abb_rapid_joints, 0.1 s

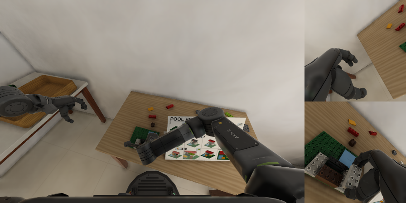R joints 63 8 -115 110 25 -99 129, 308 11 77, 0 -1 -100, 97 -26 0, 58, tips 15 8 124, 24 82 125, 6 82 125, -10 43 56, -22 42 51. L joints 27 99 -34 125 80 -44 22, 370 374 313, 0 -1 -100, -97 26 0, 68, tips 15 -5 124, 24 -89 126, 6 -88 126, -10 -40 66, -22 -39 59. Torso joints 373. Base. Head 0 47. Camera 71 3 725, 68 0 -73, 0 -100 0
T_ROB_R: MoveAbsJ [63.3,8.0,-114.5,109.9,25.4,-99.1,129.0], vmax, fine, tool0;
T_ROB_R: g_MoveTo 58.3;
T_ROB_R: Set_thumb [15.3,8.3,124.3];
T_ROB_R: Set_index [24.0,81.6,125.2];
T_ROB_R: Set_middle [5.5,81.5,125.0];
T_ROB_R: Set_ring [-10.0,43.3,55.8];
T_ROB_R: Set_little [-21.8,41.7,51.3];
T_ROB_L: MoveAbsJ [27.2,99.5,-33.8,125.5,80.5,-44.4,21.7], vmax, fine, tool0;
T_ROB_L: g_MoveTo 68.4;
T_ROB_L: Set_thumb [15.2,-5.3,124.4];
T_ROB_L: Set_index [23.8,-88.8,125.6];
T_ROB_L: Set_middle [5.9,-88.5,125.6];
T_ROB_L: Set_ring [-10.0,-40.0,65.7];
T_ROB_L: Set_little [-21.6,-39.0,59.5];
Set_torso [373.4];
Set_base [0.0,0.0,0.0];
Set_head [0.0,47.0];

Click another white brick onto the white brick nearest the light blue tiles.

T_ROB_R: MoveAbsJ [63.1,8.1,-114.7,109.7,25.2,-98.9,129.1], vmax, fine, tool0;
T_ROB_R: g_MoveTo 43.6;
T_ROB_R: Set_thumb [16.6,30.4,122.2];
T_ROB_R: Set_index [22.6,71.3,124.2];
T_ROB_R: Set_middle [5.2,70.6,122.5];
T_ROB_R: Set_ring [-10.4,42.7,55.9];
T_ROB_R: Set_little [-21.3,41.3,51.7];
T_ROB_L: MoveAbsJ [27.1,99.4,-33.9,125.5,80.4,-44.3,21.8], vmax, fine, tool0;
T_ROB_L: g_MoveTo 68.5;
T_ROB_L: Set_thumb [15.2,-4.9,124.4];
T_ROB_L: Set_index [23.8,-88.6,125.6];
T_ROB_L: Set_middle [5.9,-88.3,125.6];
T_ROB_L: Set_ring [-10.0,-39.9,65.7];
T_ROB_L: Set_little [-21.3,-38.9,59.4];
